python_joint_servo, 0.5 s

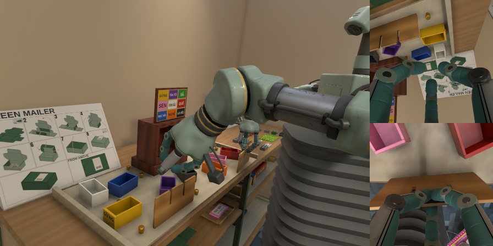R joints 74 57 -85 140 -138 111 8, 325 -232 100, 0 0 -100, -78 -63 0, 2, tips 0 -7 146, 7 3 145, -11 7 147. L joints 94 80 -90 110 109 -64 -53, 521 384 240, 55 -31 -78, 24 95 -21, 23, tips 0 20 147, 17 -10 146, -17 -10 146. Torso joints 373. Base. Camera 388 837 456, 22 -95 -24, -97 -24 9
right.servo_j([1.288, 0.991, -1.476, 2.445, -2.413, 1.942, 0.136])
right.gripper.move(0.002)
right.move_thumb(0.000, -0.007, 0.146)
right.move_index(0.007, 0.003, 0.145)
right.move_middle(-0.011, 0.007, 0.147)
left.servo_j([1.648, 1.394, -1.566, 1.921, 1.905, -1.123, -0.917])
left.gripper.move(0.023)
left.move_thumb(0.000, 0.020, 0.147)
left.move_index(0.017, -0.010, 0.146)
left.move_middle(-0.017, -0.010, 0.146)
torso.move(0.373)
base.move(0.000, 0.000, 0.000)

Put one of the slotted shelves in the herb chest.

right.servo_j([1.401, 0.995, -1.390, 2.464, -2.273, 2.020, 0.120])
right.move_thumb(0.000, 0.007, 0.138)
right.move_index(-0.009, -0.006, 0.134)
right.move_middle(0.009, -0.005, 0.134)
